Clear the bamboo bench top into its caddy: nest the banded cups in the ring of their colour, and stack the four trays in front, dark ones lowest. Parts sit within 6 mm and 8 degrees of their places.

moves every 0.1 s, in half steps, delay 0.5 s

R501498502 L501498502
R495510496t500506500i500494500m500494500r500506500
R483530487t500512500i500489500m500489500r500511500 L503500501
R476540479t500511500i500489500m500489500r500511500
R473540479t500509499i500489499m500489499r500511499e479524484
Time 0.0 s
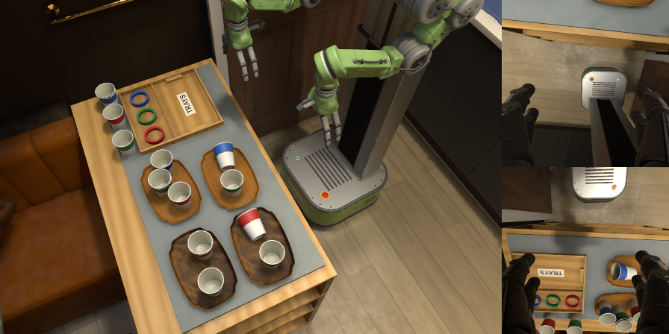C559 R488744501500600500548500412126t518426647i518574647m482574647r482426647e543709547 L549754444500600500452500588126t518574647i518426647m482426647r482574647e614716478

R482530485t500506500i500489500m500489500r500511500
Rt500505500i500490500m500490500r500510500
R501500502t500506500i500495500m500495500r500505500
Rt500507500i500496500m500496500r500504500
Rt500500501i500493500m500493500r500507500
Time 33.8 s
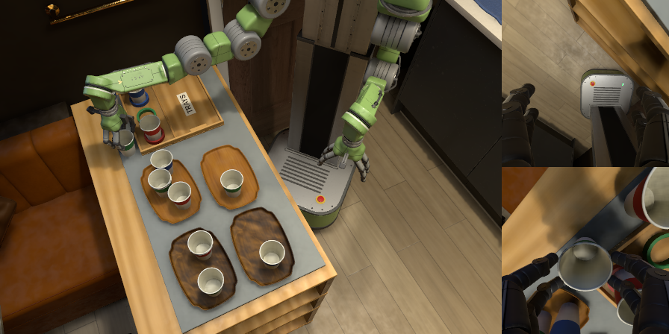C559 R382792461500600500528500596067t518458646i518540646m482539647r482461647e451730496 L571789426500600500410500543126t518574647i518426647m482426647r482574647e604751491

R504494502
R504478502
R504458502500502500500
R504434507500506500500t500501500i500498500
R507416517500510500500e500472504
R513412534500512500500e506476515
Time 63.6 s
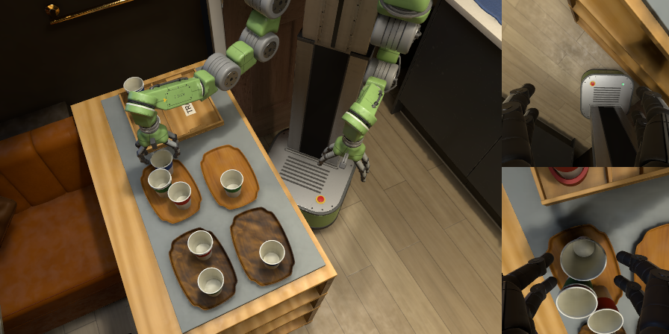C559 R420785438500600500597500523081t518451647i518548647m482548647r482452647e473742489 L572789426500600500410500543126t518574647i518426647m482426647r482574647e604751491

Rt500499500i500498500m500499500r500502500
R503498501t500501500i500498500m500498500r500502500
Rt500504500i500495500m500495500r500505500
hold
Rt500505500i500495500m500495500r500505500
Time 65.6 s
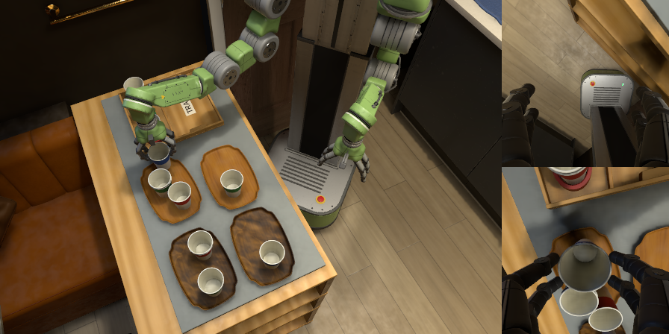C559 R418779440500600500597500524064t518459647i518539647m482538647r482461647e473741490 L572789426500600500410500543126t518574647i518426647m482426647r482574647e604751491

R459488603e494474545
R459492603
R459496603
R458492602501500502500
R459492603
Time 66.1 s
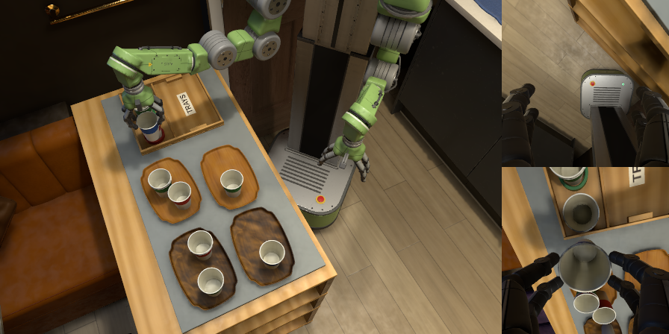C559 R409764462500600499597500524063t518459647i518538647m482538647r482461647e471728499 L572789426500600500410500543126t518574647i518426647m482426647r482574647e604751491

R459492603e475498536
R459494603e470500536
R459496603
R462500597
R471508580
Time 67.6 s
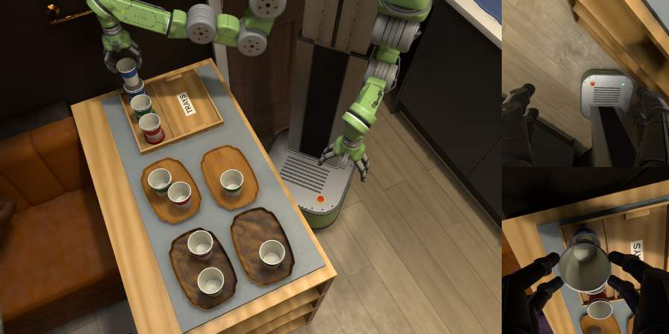C559 R383764522500600500597500524063t518459647i518538647m482538647r482461647e457723524 L571789426500600500410500543126t518574647i518426647m482426647r482574647e604752491

R503566501e507534500
R503550501e504530502 Le500498500
R503534501
R503522501
R503512501t500499500i500501500m500501500r500499500
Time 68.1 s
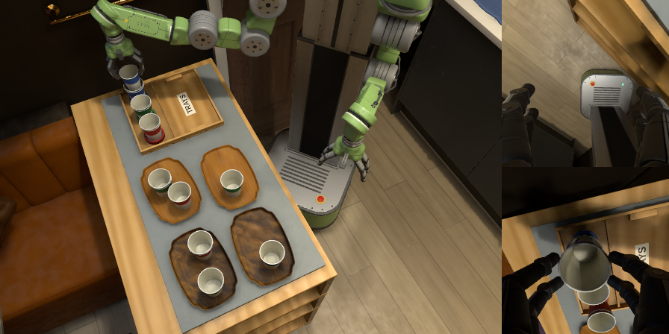C559 R383775522500600501597500524063t518459647i518538647m482538647r482461647e458729524 L571789426500600500410500543126t518574647i518426647m482426647r482574647e604752491

Rt500496500i500505500m500505500r500495500
Rt500494500i500508500m500509500r500492500
Ri500508500
hold
hold
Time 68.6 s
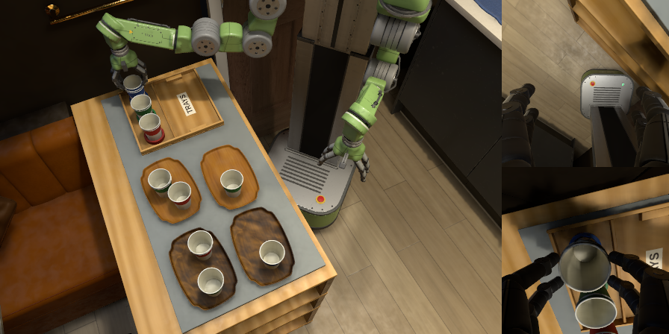C559 R383786522500600501597500524063t518459647i518538647m482538647r482461647e459736524 L571789426500600500410500543126t518574647i518426647m482426647r482574647e604752491

hold
R505476497
R510456485500498500500t500498500i500502500m500502500r500498500
R520460451499496498500
R531476419499494498500
R538488403500492500500
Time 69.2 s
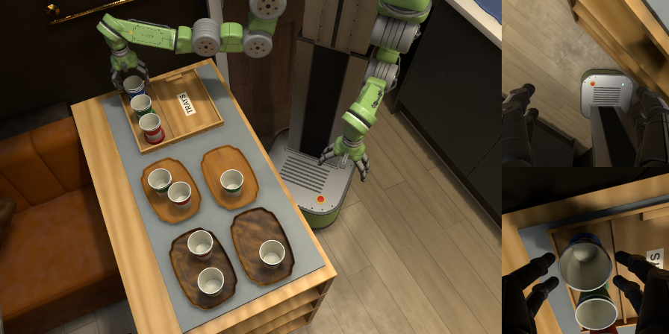C559 R383786522500600501597500524077t518453647i518547647m482547647r482454647e460737524 L571789426500600500410500543126t518574647i518426647m482426647r482574647e604752491

R538494399500492500500
R536500400500494500500
R537500401497494499500
R538502403497492499500
R537502401498492501500
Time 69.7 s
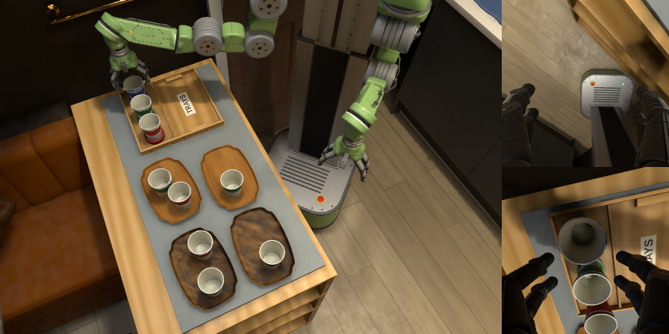C559 R387779512500600501596500526081t518452647i518548647m482548647r482452647e462734520 L571789426500600500410500543126t518574647i518426647m482426647r482574647e604752491

R539502400500494500500
R537502401499494498500
R537502401497492499500
R537502401498492501500
R537502401498492501500
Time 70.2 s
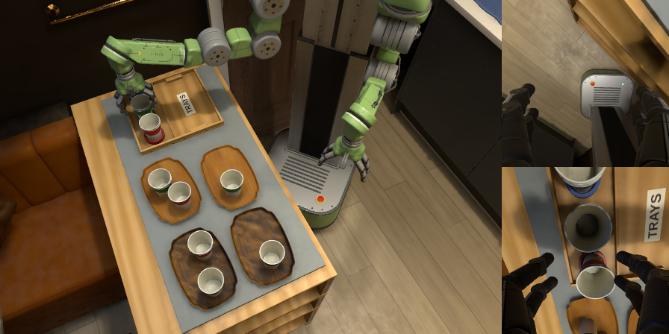C559 R397779485500600501594500533081t518452647i518548647m482548647r482452647e467736510 L571789426500600500410500543126t518574647i518426647m482426647r482574647e604752491

R539502400498492501500
R537502401498494501500
R537502401497494499500
R536502404497492499500
R535500407498494501500
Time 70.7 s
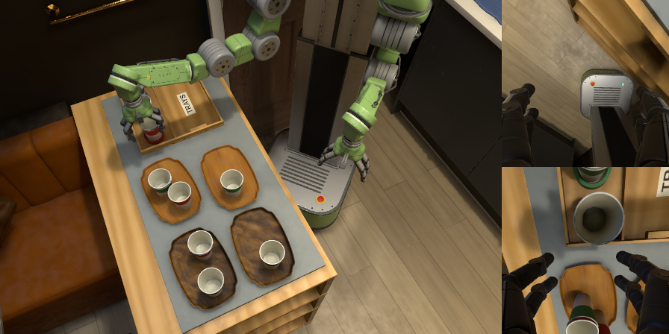C559 R406780457500600501592500539081t518452647i518548647m482548647r482452647e469736498 L571789426500600500410500543126t518574647i518426647m482426647r482574647e604752491

R530500424498496501500
R521500448498496501500
R511500475
hold
R501498502
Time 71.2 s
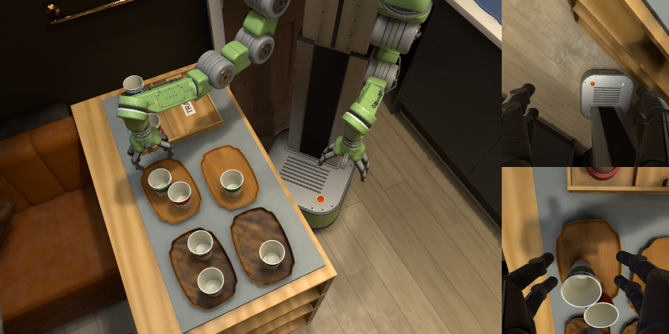C559 R416782430500600501589500546081t518452647i518548647m482548647r482452647e469735483 L572789426500600500410500543126t518574647i518426647m482426647r482574647e604752491

hold
R501500502
R499514503499500498500
R499528503t500503500i500498500m500498500r500502500
R499528503i500496500m500496500r500504500
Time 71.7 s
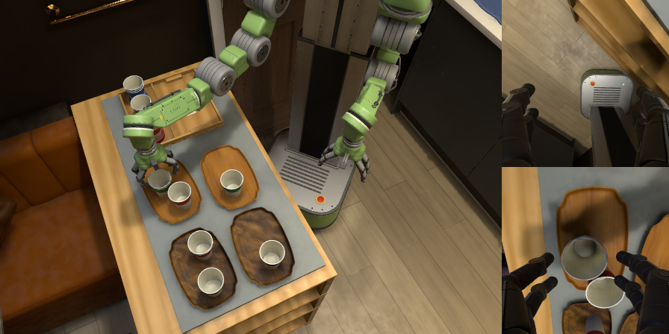C559 R421782417499600501588500548081t518452647i518548647m482548647r482452647e470733476 L572789426500600500410500543126t518574647i518426647m482426647r482574647e604752491

R499524503
R500514504t500499500i500499500m500499500r500501500
Rt500501500i500497500m500497500r500503500
Rt500500499i500501500m500501500r500499500
Rt500501500i500496500m500496500r500504500
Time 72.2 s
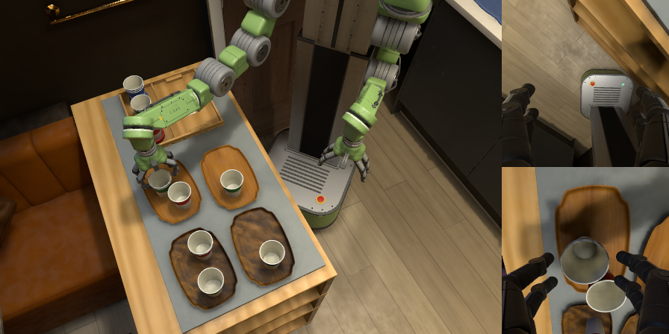C559 R420785417500600500588500548081t518452647i518548647m482548647r482452647e469735476 L572789426500600500410500543126t518574647i518426647m482426647r482574647e604752491

Rt500502500i500496500m500496500r500504500
Rt500504500i500495500m500495500r500505500
Rt500505500i500495500m500495500r500505500
Rt500505500i500495500m500495500r500500499
Rt500505500i500501500m500500499r500500499
Rt500501500i500499500m500499500r500501500
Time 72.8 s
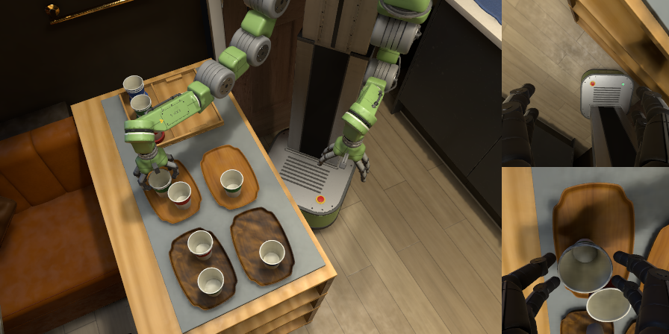C559 R420789418500600500588500548074t518454647i518545647m482544647r482456647e469737476 L572789426500600500410500543126t518574647i518426647m482426647r482574647e604752491

Rt500502499i500496499m500497499r500505500
Rt500501500m500495500
Rt500502500
hold
Ri500497500m500497500
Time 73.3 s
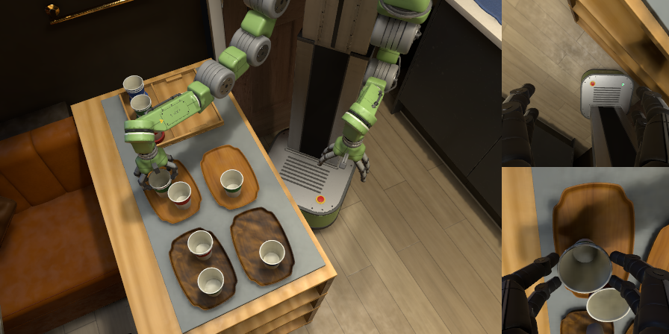C559 R420789418500600500588500548065t518460647i518540647m482540647r482458646e469737476 L572789426500600500410500543126t518574647i518426647m482426647r482574647e604752491

hold
R503496501
R503480501
R501460502
R501436502
R502416503
R499408510
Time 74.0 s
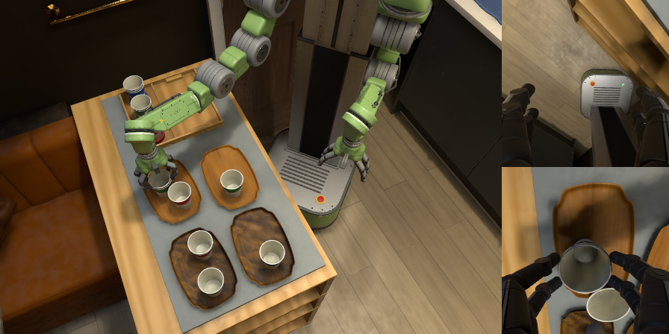C559 R420789418500600500588500548063t518460647i518539646m482539647r482459646e469737476 L572789426500600500410500543126t518574647i518426647m482426647r482574647e604752491

R496416521
R492448533
R488478539
R493496527
hold
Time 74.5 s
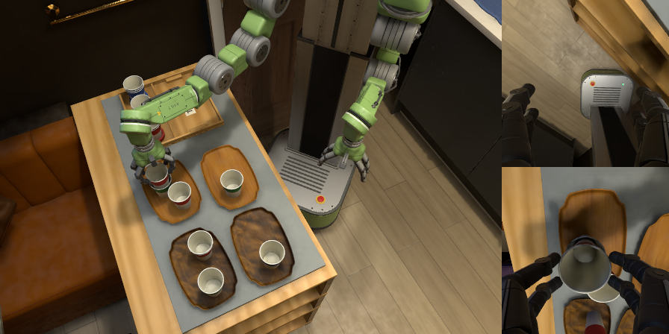C559 R420776418500600500588500548062t518461647i518539646m482538647r482460646e469730476 L572789426500600500410500543126t518574647i518426647m482426647r482574647e604752491

hold
hold
R497498523
R491498547
R483498570
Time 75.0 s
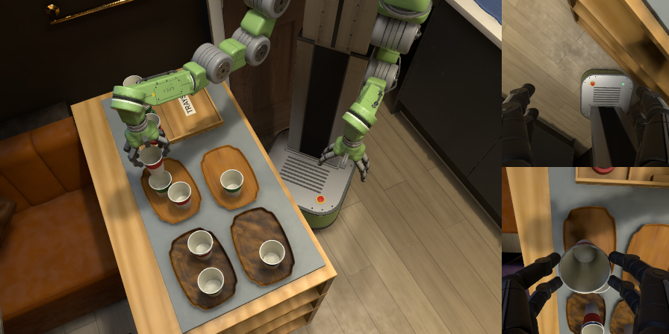C559 R418764425500600500588500548062t518461647i518539646m482538647r482460646e468723479 L572789426500600500410500543126t518574647i518426647m482426647r482574647e604752491

R479498589
R478498597
R478498597
R476498598
R476498598
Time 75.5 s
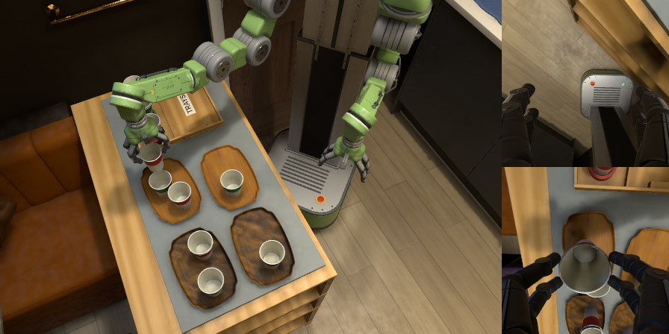C559 R417764429500600500588500548062t518461647i518538646m482538647r482460646e468724482 L572789425500600500410500543126t518574647i518426647m482426647r482574647e604752491

R477498595
R480498591
R485498572
R490500550
R495500526
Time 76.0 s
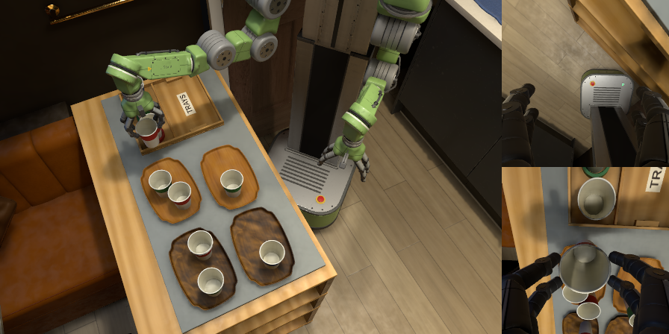C559 R410764455500600499588500548062t518461647i518538646m482538647r482460646e470725497 L572789426500600500410500543126t518574647i518426647m482426647r482574647e604752491

hold
hold
hold
R504516502
R503540505
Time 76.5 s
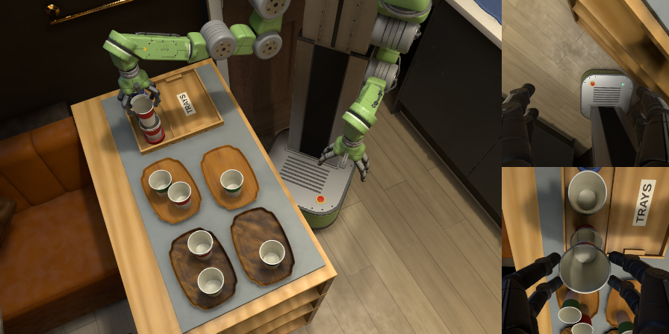C559 R405764476500600499588500548062t518461647i518538646m482538647r482460646e471725507 L571789426500600500410500543126t518574647i518426647m482426647r482574647e604752491

R503562505
R501574502
R503568501
R503554501498500501500
R503536501
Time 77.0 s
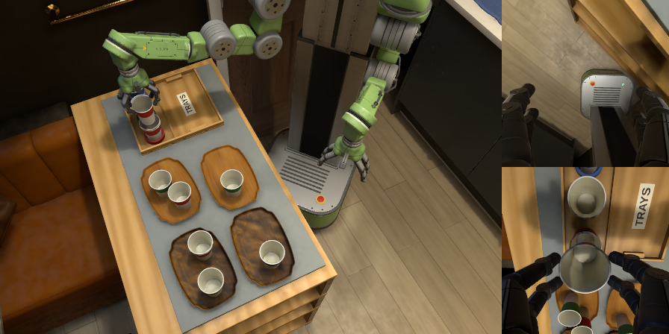C559 R404766477500600500588500548062t518461647i518538646m482538647r482460646e471726507 L571789426500600500410500543126t518574647i518426647m482426647r482574647e604752491

R503524501r500502500
R503512501i500499500m500499500r500501500
Rt500499500i500501500m500501500r500499500
Rt500498500i500502500m500502500r500498500
Rt500497500i500503500m500503500r500498500
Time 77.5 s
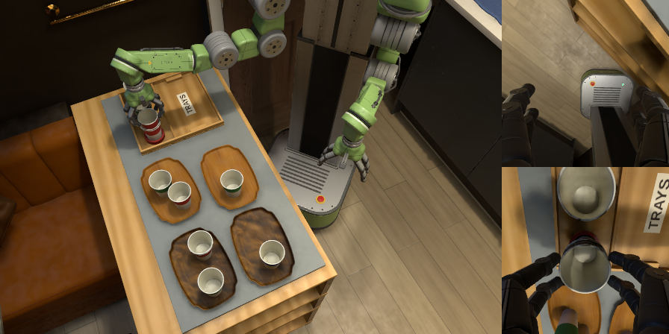C559 R404783477501600500588500548062t518461647i518538646m482538647r482460646e473738508 L571789426500600500410500543126t518574647i518426647m482426647r482574647e604752491

Rt500497500i500503500m500503500r500497500
Rt500494500i500506500m500507500r500494500
Ri500506500r500495500
Rm500505500
hold
hold
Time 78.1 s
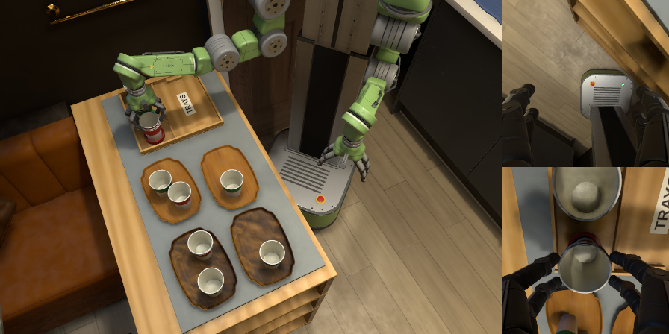C559 R404787477500600499588500548065t518459647i518540646m482540647r482459647e473740508 L571789426500600500410500543126t518574647i518426647m482426647r482574647e604752491

hold
R503478498500498500500
R506460487t500498500i500502500m500502500r500498500
R515464454500494500500
R523480421500490500500
R527492405501488502500
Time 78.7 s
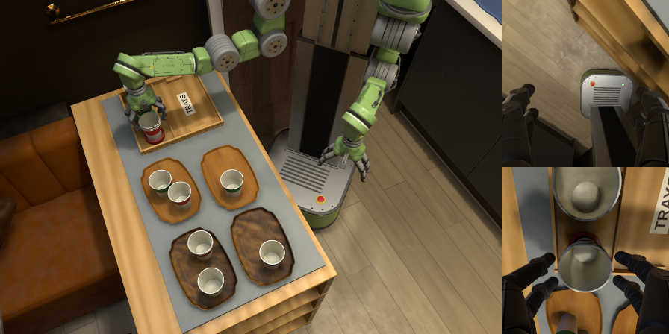C559 R404787477500600499588500548077t518453647i518546646m482547647r482453647e473740508 L571789426500600500410500543126t518574647i518426647m482426647r482574647e604752491

R530498401500486500500
R530504401500488500500
R528506402498488501500
R529508404498488501500
R529506404498488501500
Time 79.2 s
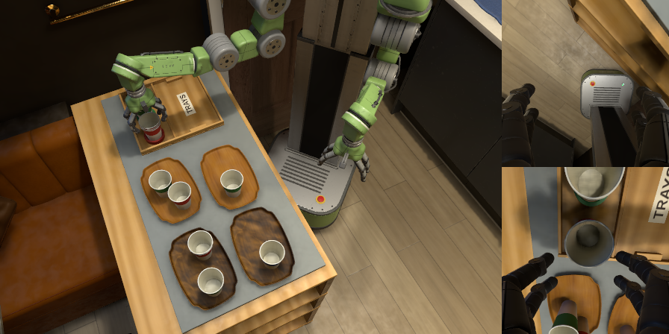C559 R407780467500600500586500552080t518452647i518548646m482548647r482452647e472736504 L572789426500600500410500543126t518574647i518426647m482426647r482574647e604752491

R527506405498488501500
R525508409498488501500
R522506427497490502500
R516502449496494500500
R509500476
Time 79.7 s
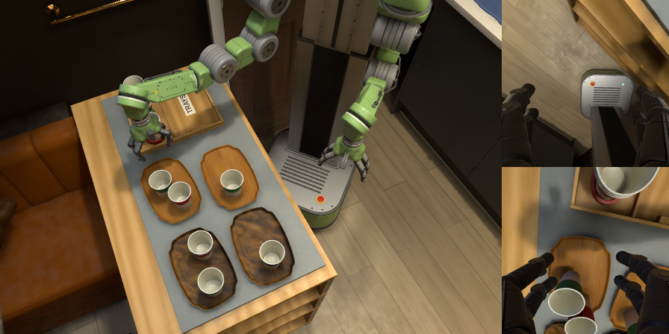C559 R414782440500600501579499561081t518452647i518548646m482548647r482452647e471735490 L571789426500600500410500543126t518574647i518426647m482426647r482574647e604752491

hold
hold
hold
hold
hold
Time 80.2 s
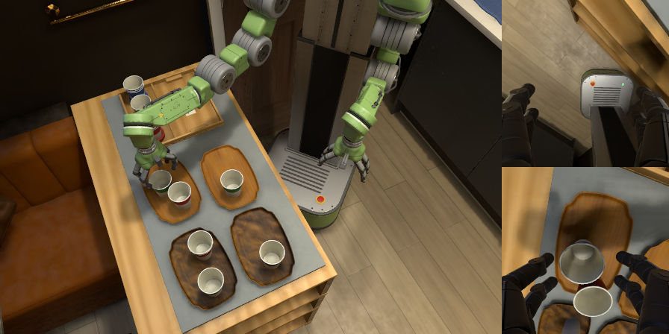C559 R420784418500600500573500569081t518452647i518548646m482548647r482452647e470732477 L572789425500600500410500543126t518574647i518426647m482426647r482574647e604752491

R500514500
R500528500503498501500t500503500i500497500m500497500r500503500
R501532502i500496500m500496500r500504500
R501524502500500500500i500498500m500498500r500502500
R501514502t500502500i500496500m500497500r500504500
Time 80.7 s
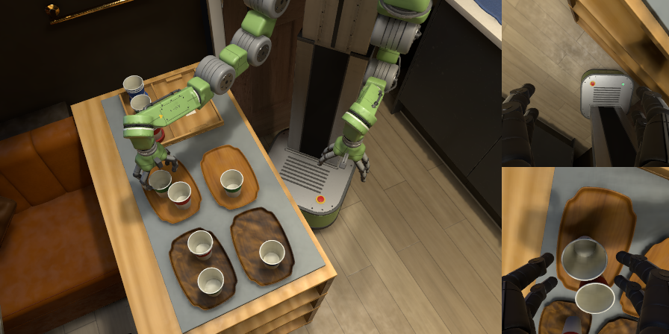C559 R421784418500600499573500569081t518452647i518548646m482548647r482452647e470733477 L572789426500600500410500543126t518574647i518426647m482426647r482574647e604752491

Rt500502500m500497500
Rt500500499i500501500m500501500r500499500
Rt500501500i500498500m500498500r500502500
Rt500505500i500495500m500495500r500505500
Ri500495500m500495500r500505500
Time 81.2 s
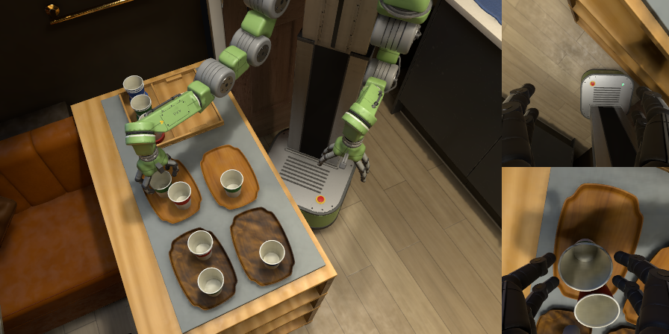C559 R420791417500600501572499569075t518454647i518545646m482546647r482454647e470735476 L572789426500600500410500543126t518574647i518426647m482426647r482574647e604752491

Rt500505500i500495500m500495500r500505500
Rt500501500i500499500m500495500r500505500
Rt500502500i500496500m500496500r500504500
Rr500503500
hold
hold
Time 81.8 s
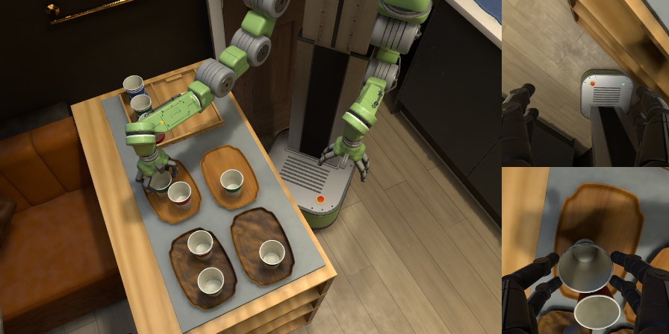C559 R420791417500600500572500569065t518459647i518540647m482540647r482460647e470735476 L572789426500600500410500543126t518574647i518426647m482426647r482574647e604752491

R501478502
R499452503
R499424510m500498500
R493406520i500498500
R482406541
R471420561
R460448582
R452472596
R453488602
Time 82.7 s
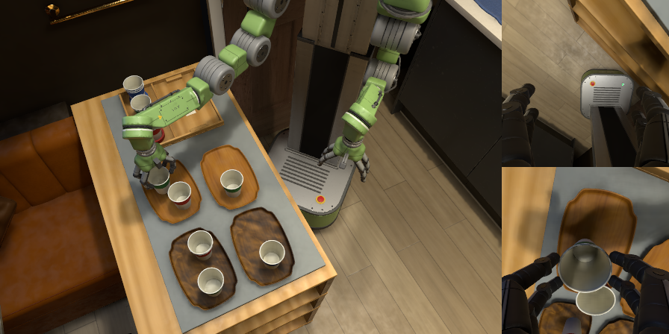C559 R420782418500600500572500569063t518460647i518539647m482539647r482461647e469731476 L571789426500600500410500543126t518574647i518426647m482426647r482574647e604752491

R455492604
R458492602
R461492602
R464492605
R465492606
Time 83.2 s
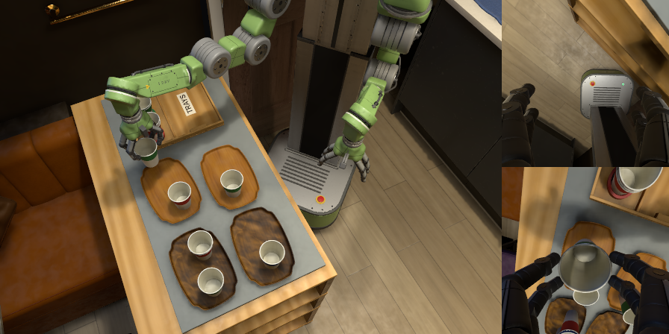C559 R411764435500600500572500569063t518460647i518539647m482539647r482461647e466722485 L572789426500600500410500543126t518574647i518426647m482426647r482574647e604752491

R471492608
R478492608
R488492609
R498496606
R504508581
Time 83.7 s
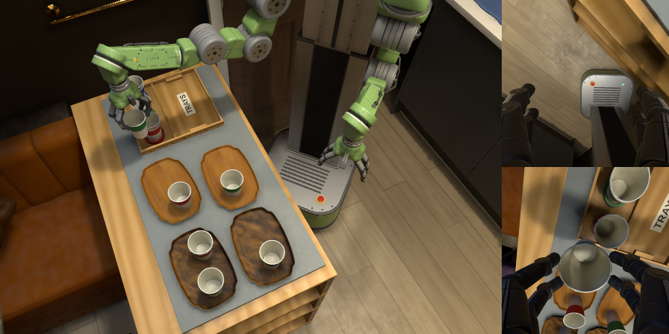C559 R399762463500600500572500569063t518460647i518539647m482539647r482461647e464721500 L571789426500600500410500543126t518574647i518426647m482426647r482574647e604752491

R506520553
R504516523
hold
hold
R503498501
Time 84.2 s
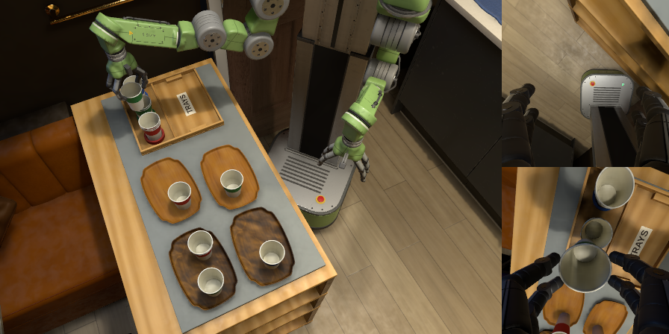C559 R393761492500600500572500569063t518460647i518539647m482539647r482461647e465720513 L571789426500600500410500543126t518574647i518426647m482426647r482574647e604752491

R504500502
R504516502
R503538501
R503562501
R503576501
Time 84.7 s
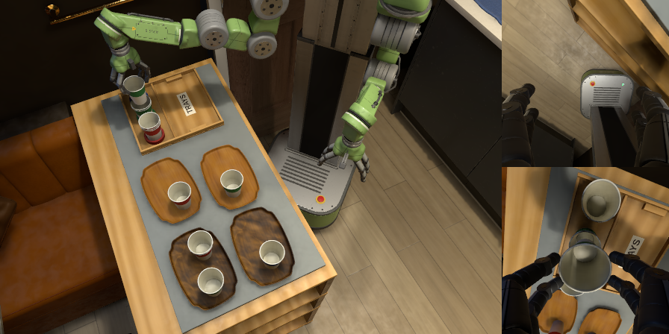C559 R394764499500600500572500569063t518460647i518539647m482539647r482461647e466722515 L571789426500600500410500543126t518574647i518426647m482426647r482574647e604752491

R503570501e505554501 Le500498500
R503552501
R504536502
R504524502
R503512501i500499500m500499500r500501500
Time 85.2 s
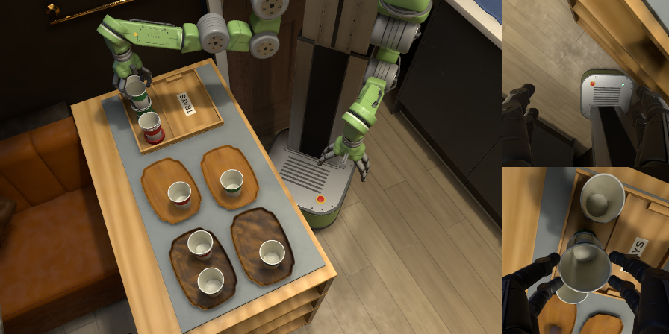C559 R394772500500600500572499569063t518460647i518539647m482539647r482461647e467727516 L571789426500600500410500543126t518574647i518426647m482426647r482574647e604752491

Rt500499500i500501500m500501500r500499500
Rt500498500i500502500m500502500r500498500
R503498501t500497500i500503500m500503500r500497500
Rt500497500i500503500m500503500r500497500
Rt500494500i500506500m500506500r500494500
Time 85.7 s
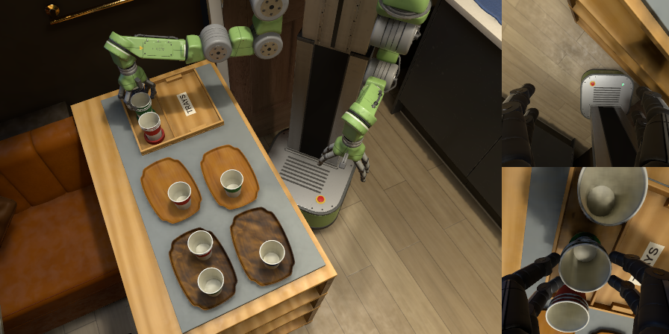C559 R394786500500600500572500569062t518460647i518539647m482539647r482461647e468737516 L571789426500600500410500543126t518574647i518426647m482426647r482574647e604751491

Ri500506500m500506500r500494500
hold
Rt500499500
hold
hold
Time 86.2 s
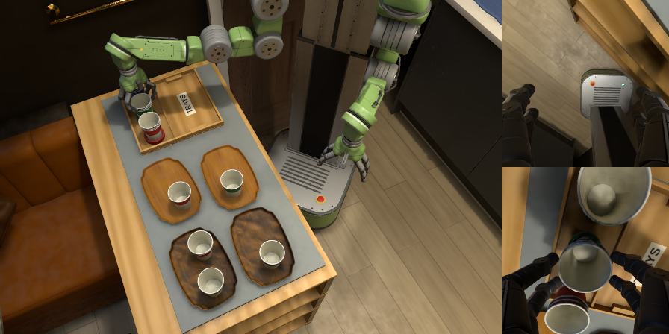C559 R394787499500600500572500569068t518458647i518541647m482541647r482459647e468737516 L571789426500600500410500543126t518574647i518426647m482426647r482574647e604751491

R506476494
R510456482t500498500i500502500m500502500r500498500
R527460451
R541476420t500499500
R547490402
R549498401
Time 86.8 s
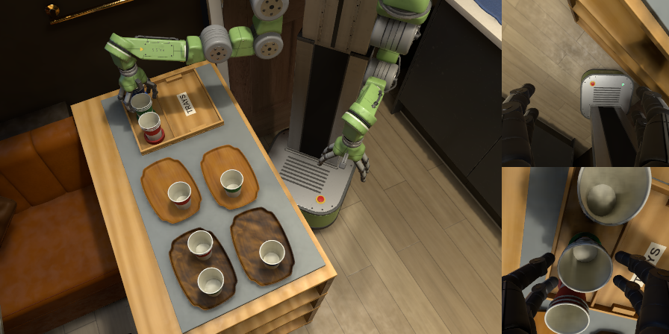C559 R394787499500600500572500569078t518453647i518547647m482547647r482453647e468737516 L571789426500600500410500543126t518574647i518426647m482426647r482574647e604751491

R549502401
R549502401
R547504402
R549504401
R549504401
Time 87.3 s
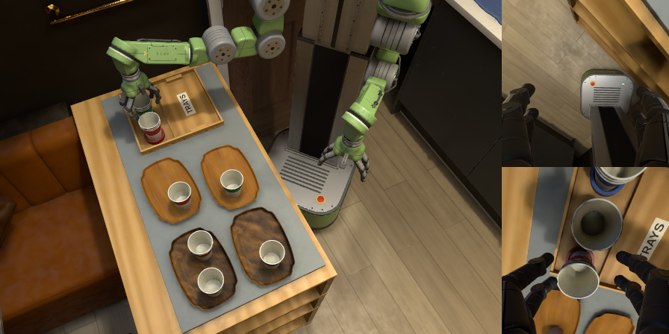C559 R401780484500600501572500569081t518452647i518548647m482549647r482452647e471734510 L571789426500600500410500543126t518574647i518426647m482426647r482574647e604751491

R549504401
R547504402
R547504402
R547504402
R547504402
